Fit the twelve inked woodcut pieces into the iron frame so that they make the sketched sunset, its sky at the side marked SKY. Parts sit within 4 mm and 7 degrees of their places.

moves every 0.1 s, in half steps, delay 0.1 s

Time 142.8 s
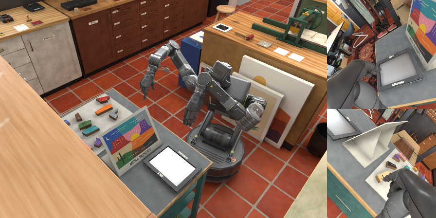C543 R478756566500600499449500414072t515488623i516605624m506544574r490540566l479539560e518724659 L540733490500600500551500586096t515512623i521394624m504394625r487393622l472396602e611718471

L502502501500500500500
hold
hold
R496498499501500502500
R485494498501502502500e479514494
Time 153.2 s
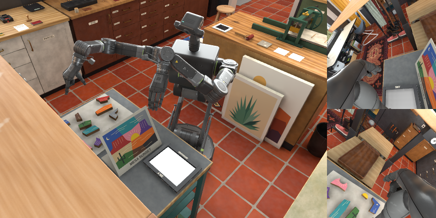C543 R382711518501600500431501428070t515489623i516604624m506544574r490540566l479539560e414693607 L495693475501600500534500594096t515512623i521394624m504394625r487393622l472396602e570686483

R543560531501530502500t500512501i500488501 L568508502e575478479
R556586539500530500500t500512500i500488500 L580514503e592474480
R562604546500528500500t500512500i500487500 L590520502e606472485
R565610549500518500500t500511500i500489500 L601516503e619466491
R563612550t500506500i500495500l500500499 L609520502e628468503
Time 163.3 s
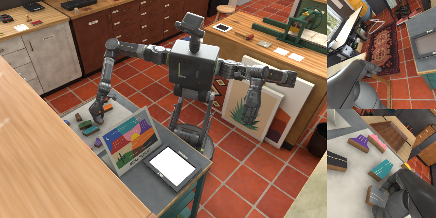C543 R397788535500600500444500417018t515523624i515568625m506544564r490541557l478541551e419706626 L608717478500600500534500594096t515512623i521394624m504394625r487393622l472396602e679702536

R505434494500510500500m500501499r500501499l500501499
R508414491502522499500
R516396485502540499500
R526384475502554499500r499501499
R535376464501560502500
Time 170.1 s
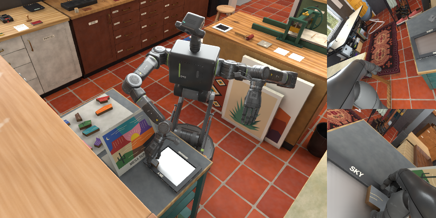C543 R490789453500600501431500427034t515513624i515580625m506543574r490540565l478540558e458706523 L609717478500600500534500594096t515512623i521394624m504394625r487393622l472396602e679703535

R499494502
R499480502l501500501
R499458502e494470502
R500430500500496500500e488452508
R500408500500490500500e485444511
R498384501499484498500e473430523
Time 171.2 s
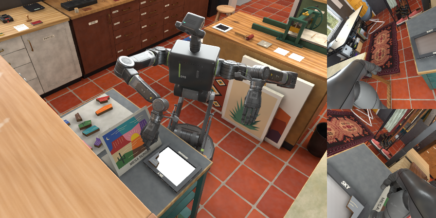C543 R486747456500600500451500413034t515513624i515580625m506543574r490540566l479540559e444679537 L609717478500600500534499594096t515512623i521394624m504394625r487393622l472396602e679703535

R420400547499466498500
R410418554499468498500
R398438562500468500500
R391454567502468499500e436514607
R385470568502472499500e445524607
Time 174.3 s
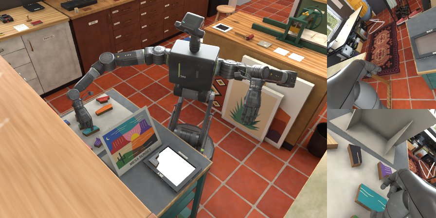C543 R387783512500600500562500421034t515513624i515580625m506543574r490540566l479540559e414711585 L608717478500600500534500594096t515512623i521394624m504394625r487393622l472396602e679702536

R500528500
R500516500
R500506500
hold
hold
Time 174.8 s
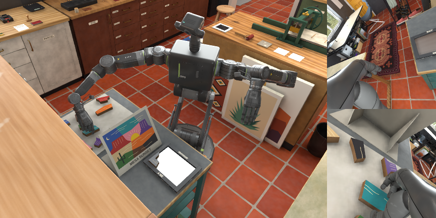C543 R387789512500600500562500421034t515513624i515580625m506543574r490540566l479540559e415714584 L608717478500600500534500594096t515512623i521394624m504394625r487393622l472396602e679702536

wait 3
R502498499
hold
R502500499
hold
hold
R500496500t500503500i500497500
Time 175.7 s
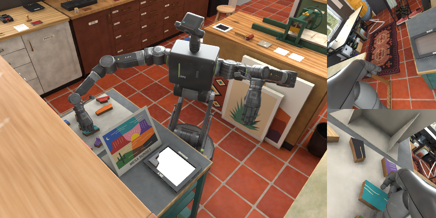C543 R387789512500600500562500421034t515513624i515580625m506543574r490540566l479540559e415714584 L608717478500600500534500594096t515512623i521394624m504394625r487393622l472396602e679702536

Rt500509500i500491500
R500496500t500512500i500488500
Rt500501500i500498500
Rt500504499i501495499m500500499r500501499l500500499
Rt501510498i502490498m500500497r500500497l500500497
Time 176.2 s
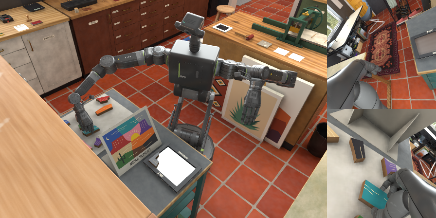C543 R387789512500600500562500421026t515518624i515574625m507543574r490540566l479540559e415714584 L608717478500600500534500594096t515512623i521394624m504394625r487393622l472396602e679702536

Rt501514497i502487497
R500494500t501513498m500500497r500500497
R502480499t501514498i501486497m500500497r500500497l501501498
R502462499m500500497l501501498
R506440498500508500500m500500497r500500497l501501498e494464527
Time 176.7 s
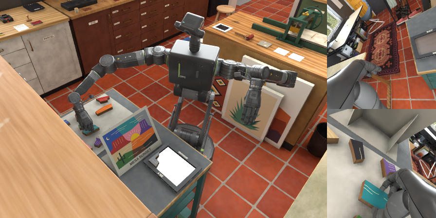C543 R387785512500600500561500421023t515520624i515572625m507544569r490540561l479540555e414712585 L608717478500600500534500594096t515512623i521394624m504394625r487393622l472396602e679702536

R514420498500516500500m500500497r500501497l500500498
R525402494500530500500
R537390491500542500500m500500497r500501497l500500498
R549384489500552500500
R557386487500556500500
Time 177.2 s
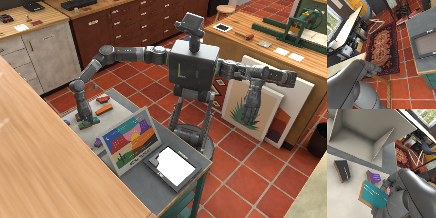C543 R396758510500600500531501405023t515520624i515572625m507544564r490541557l478541552e413702601 L608717478500600500534500594096t515512623i521394624m504394625r487393622l472396602e679703535

R568392484499560498500m500501498r500501499l500501499
R577394479499562498500
R585402478502564499500
R591410477502566499500r500502499e499474484
R593422476500564500500e499464463
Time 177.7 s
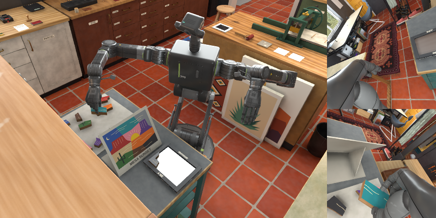C543 R414735506500600501482501402024t515520624i515572625m507545563r490542556l478542551e414697607 L608717478500600500534500594096t515512623i521394624m504394625r487393622l472396602e679702536

R591432477500560500500e499456448
R583450479499552498500
R569462481499542498500
R552472486502530499500
R537482491502522499500
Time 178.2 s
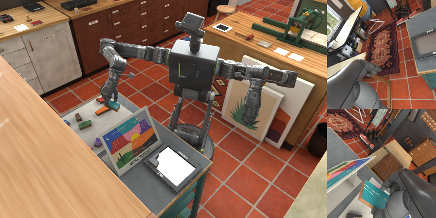C543 R434722502500600500443500418024t515520624i515572625m507545563r490543556l478542551e415687593 L608717478500600500534500594096t515512623i521394624m504394625r487393622l472396602e679702536

R520490496
hold
hold
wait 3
R499502498
hold
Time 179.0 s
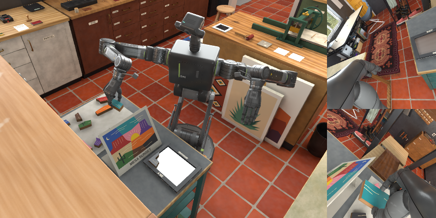C543 R437721501500600500439500421024t515520624i515572625m507545563r490543556l478542551e415686590 L608717478500600500534500594096t515512623i521394624m504394625r487393622l472396602e679702536

hold
hold
B500500501
B498497508
B496493522
B493488538
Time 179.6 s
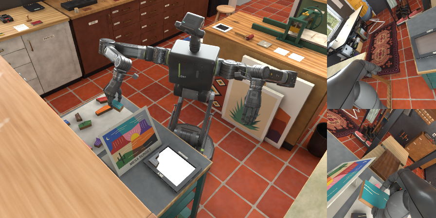C543 R438722499500600501441500420024t515520624i515572625m507545563r490543556l478542551e414686587 L610718479500600501532499595096t515512623i521394624m504394625r487393622l472396602e679702540

B490484552
B488480562
B488478569
B487477572
B487477572
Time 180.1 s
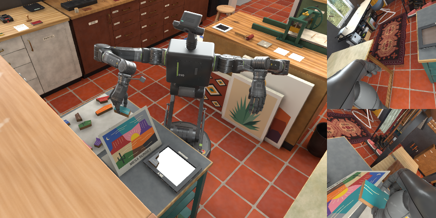C543 R453721484500600500461500408024t515520624i515572625m507545563r490543556l478542551e409686565 L625717506500600500509500600096t515512623i521394624m504394625r487393622l472396602e678702579

B488479567
B490481559
B492485547
B494490533
B497495516
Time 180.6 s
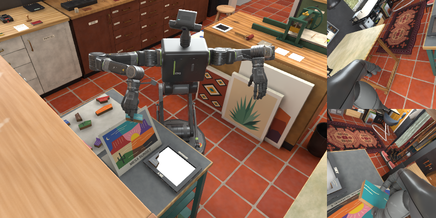C543 R467722475500600500479500402024t515520624i515572625m507545563r490543556l478542551e409686545 L631717528500600500490500600096t515512623i521394624m504394625r487393622l472396602e670702612

hold
hold
hold
hold
hold
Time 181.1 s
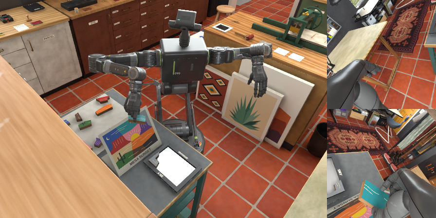C543 R468722474500600500481500402024t515520624i515572625m507545563r490543556l478542551e409686544 L632717530500600500489500599096t515512623i521394624m504394625r487393622l472396602e670702613

R508502491500508500500
R521508481500516500500
R538516468500528500500
R551524455500538500500
R567538440500548500500
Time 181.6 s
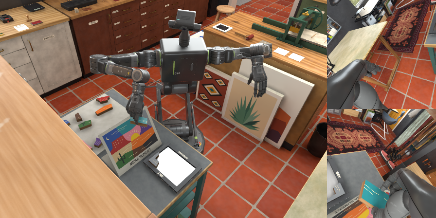C543 R474724470500600500467500406024t515520624i515572625m507545563r490543556l478542551e418683534 L632717530500600500489500599096t515512623i521394624m504394625r487393622l472396602e670702613

R580550428500554500500
R584566424498554501500e626502399
R581576429498550501500e628520413
R573590436498540501500e617536431
R565600445498530501500e608554444
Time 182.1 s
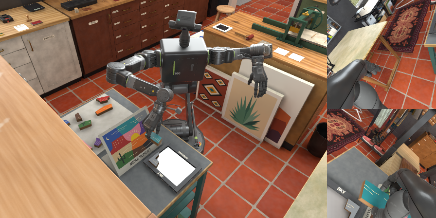C543 R494740452500600501429500430024t515520624i515572625m507545563r490543556l478542551e449686511 L632717530500600500489500599096t515512623i521394624m504394625r487393622l472396602e670703612

R551612455498516501500e586562461
R538618466e565566474
R522614477499492498500e538560486
R512604486499486498500
R504578493498484499500
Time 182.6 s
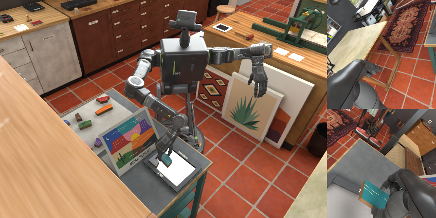C543 R506770442500600501424500435024t515520624i515572625m507545563r490543556l478542551e465702505 L632717530500600500489500599096t515512623i521394624m504394625r487393622l472396602e670702613

R500554500498486499500
R496526501
hold
hold
hold
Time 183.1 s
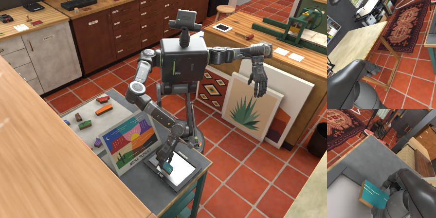C543 R506780441500600500429500430024t515520624i515572625m507545563r490543556l478542551e464706505 L632717530500600500489500599096t515512623i521394624m504394625r487393622l472396602e670702613

hold
hold
R496494501
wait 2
R499498502
Rt500515497
R499500502
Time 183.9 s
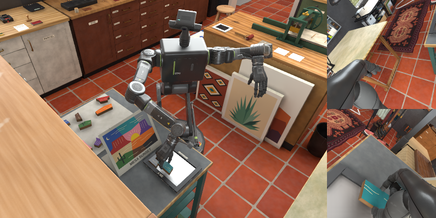C543 R506779441500600500429500430024t515520624i515572625m507545563r490543556l478542551e464706505 L632717530500600500489500599096t515512623i521394624m504394625r487393622l472396602e670702613

R499508502
R499520502
R499530502
R498532501
R498528501
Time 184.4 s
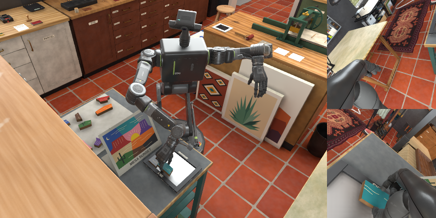C543 R506785441500600500429500430024t514520624i515572625m507545563r490543556l478542551e465709505 L632717530500600500489500599096t515512623i521394624m504394625r487393622l472396602e670702613

R496520501
R492512502
R488504502e494496502
R486500502e496494499
R488498502
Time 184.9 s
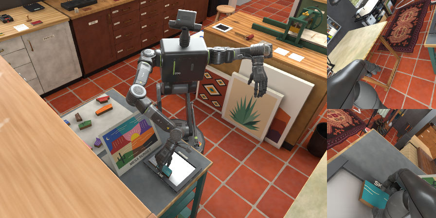C543 R505789441500600500429500430024t514520624i515572625m507545563r490543556l478542551e465710505 L632717530500600500489500599096t515512623i521394624m504394625r487393622l472396602e670702613

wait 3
R498500501t501507499i501493499
Rt501500500i500499500
Rt500499500i500501500
Rt500499500i500502500
Rt500498500i500502500
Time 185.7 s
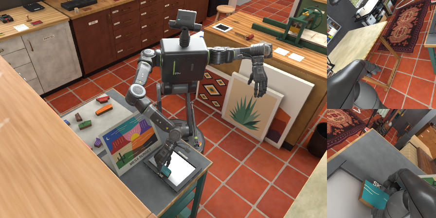C543 R504789441500600500429500430027t515517624i514574625m507545563r490543556l478542551e464711505 L632717530500600500489500599096t515512623i521394624m504394625r487393622l472396602e670702613

Rt500498500i500503500
Rt500495500i500505500m500499504r500498504l501498502
Rt500497500m500498507l501498503
Rm500498507r500498507l501498506
Rm500500506r500500504
Rm500501505r500500504
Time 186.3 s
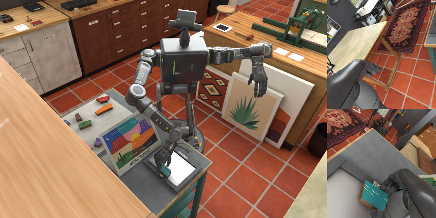C543 R504789441500600500429500430032t515514624i514579625m507542570r490541561l479539556e464711505 L632717530500600500489500599096t515512623i521394624m504394625r487393622l472396602e670702613

Rl500500502
R498488501r500500502l500500502
R498470501
R495444504500496500500r500499501
R492418507500490500500r500499501
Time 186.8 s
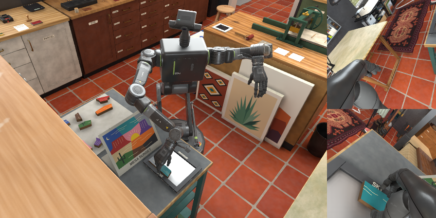C543 R504784442500600500430500429033t515514624i514579625m507544574r490541565l479539559e462708505 L632717530500600501489499599096t515512623i521394624m504394625r487393622l472396602e670702613

R480394510500482500500e451434511
R469380516500476500500e434424522
R455374524502472499500e419426535
R446376529502474499500e413436545
R435382534500478500500e415446551
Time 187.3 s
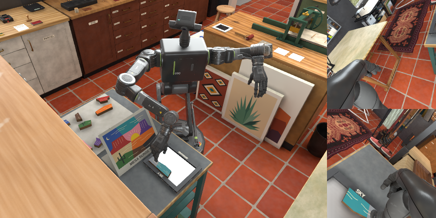C543 R497757445500600500444500417033t515514624i514579625m507544574r490540566l479539559e445690512 L632717530500600500489500599096t515512623i521394624m504394625r487393622l472396602e670702613

R424390540500484500500e414454560
R413402545502490499500e416466567
R402414550e418474573
R394430557502504499500
R388442559500510500500
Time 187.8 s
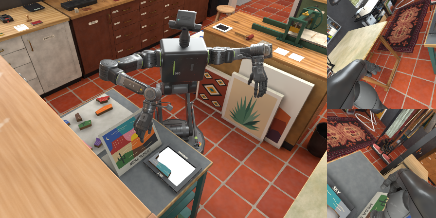C543 R475732456500600500452500412033t515514624i514579625m507544574r490540566l479539559e422682530 L632717530500600500489500599096t515512623i521394624m504394625r487393622l472396602e670702613

R384456560501514502500
R381466561502520501500
R379478564502524499500
R379488564500528500500
R377496562500532500500
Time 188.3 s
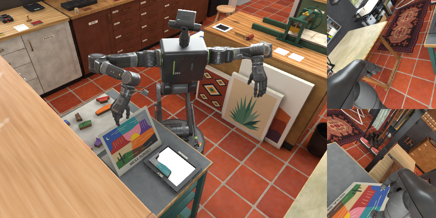C543 R445723472501600500439500421033t515514624i514579625m507544574r490540566l479539559e405689551 L632717530500600500489500599096t515512623i521394624m504394625r487393622l472396602e670702613

R379504562502534501500
R379516562502538501500
R379526562501542502500
R383534561501548502500
R386542560502550501500
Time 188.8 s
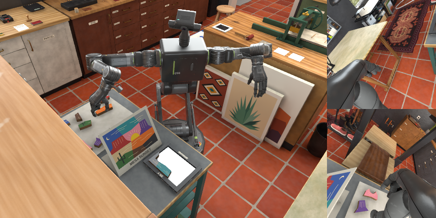C543 R413726488500600499416500445033t515514624i514579625m507544574r490540566l479539559e398700570 L632717530500600500489500599096t515512623i521394624m504394625r487393622l472396602e670702613

R388548559500552500500
R390556558500556500500e498534549
R392562556501558502500e501532539
R393566553502560501500
R397568552501560502500
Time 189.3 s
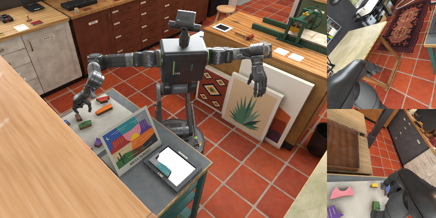C543 R384740503501600500400501491033t515514624i514579625m507544574r490540566l479539559e397708582 L632717530500600500489500599096t515512623i521394624m504394625r487393622l472396602e670703612

R399574554501562502500
R402576550501562502500
R404580550501564502500
R408582547500564500500
R411582544500564500500
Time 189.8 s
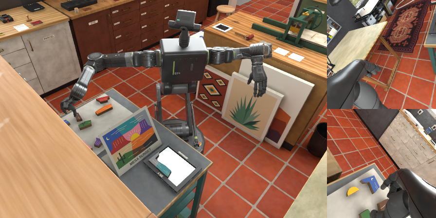C543 R358761516500600500411500546033t515514624i514579625m507544574r490540566l479539559e397707581 L632717530500600500489500599096t515512623i521394624m504394625r487393622l472396602e670703613

R420576541501558502500
R433564535501550502500
R449548526501538502500
R465534517501528502500
R480520508501516502500
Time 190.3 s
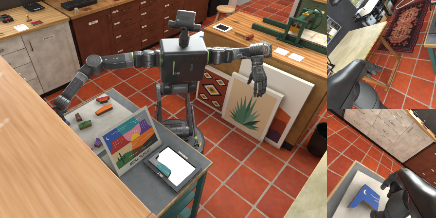C543 R339778526500600500440500580033t515514624i514579625m507544574r490540566l479539559e399704564 L632717530500600500489500599096t515512623i521394624m504394625r487393622l472396602e670703613

R492506502
R500498500498502501500
hold
R502498499500500500500
hold
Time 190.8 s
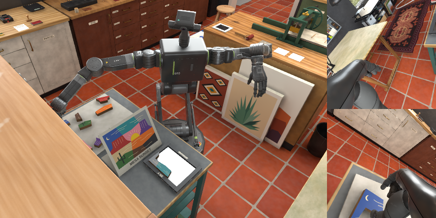C543 R338780526500600499445501583033t515514624i514579625m507544574r490540566l479539559e400705562 L632717530500600500489500599096t515512623i521394624m504394625r487393622l472396602e670703612

hold
R504510499
R506524498
R504532499
R502534499e507516488
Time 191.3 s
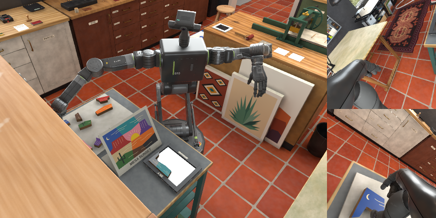C543 R338784526500600500444500583033t515514624i514579625m507544574r490540566l479539559e400706560 L632717530500600500489500599096t515512623i521394624m504394625r487393622l472396602e670703612

R502526499e503518491
R502516499
R502506499
R502500499
hold
